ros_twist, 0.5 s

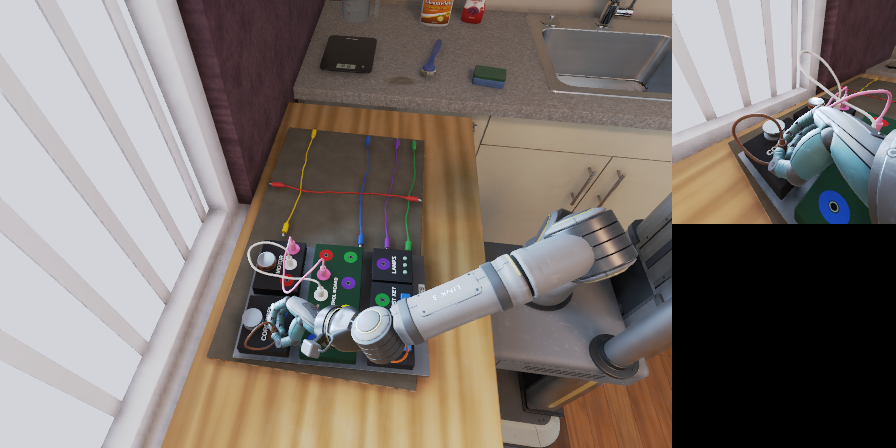R 601 253 959, 66 33 -68, 47 -88 2, 0, tips 15 28 91, 15 47 93, 6 30 81. Base. Camera 448 507 1623, 9 -61 -79, -99 -14 -1

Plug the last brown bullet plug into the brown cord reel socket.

twist: {linear: {x: -0.001, y: 0.000, z: -0.002}, angular: {x: 0.00, y: 0.00, z: 0.00}}
gripper: {position: 0.000}
thumb: {thumb_x: 0.000, thumb_y: 0.000, thumb_z: 0.000}
index: {index_x: 0.000, index_y: 0.000, index_z: 0.000}
middle: {middle_x: 0.000, middle_y: 0.002, middle_z: 0.004}
cmd_vel: {linear: {x: 0.000, y: 0.000}, angular: {z: 0.000}}
